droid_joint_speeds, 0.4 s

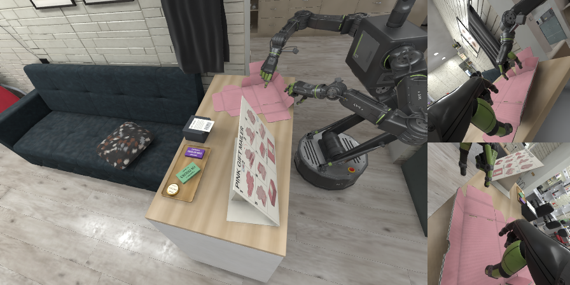R joints 94 29 -92 87 90 -50 -7, 561 -18 73, 15 -3 -99, 44 90 4, 50, tips 15 2 124, 15 91 125, 6 44 74, -10 40 66, -21 39 60. L joints 54 71 -55 126 67 -31 16, 467 163 92, 36 -35 -87, -63 59 -50, 51, tips 15 -2 124, 15 -92 125, 6 -44 74, -9 -41 66, -21 -39 60. Torso joints 363. Base. Camera 767 1011 761, 12 -65 -75, -99 -2 -13

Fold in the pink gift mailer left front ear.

[-0.16, 0.02, -0.16, -0.05, -0.18, 0.15, 0.03, 0.48, 0.000, 0.000, 0.000, 0.000, 0.000, 0.000, 0.000, 0.000, 0.000, 0.000, 0.000, 0.000, 0.000, 0.000, 0.000, -0.01, 0.03, 0.00, 0.01, 0.00, 0.03, 0.00, 0.47, 0.000, 0.000, 0.000, 0.000, 0.000, 0.000, 0.000, 0.000, 0.000, 0.000, 0.000, 0.000, 0.000, 0.000, 0.000, 0.002, 0.000, 0.000, -0.002]
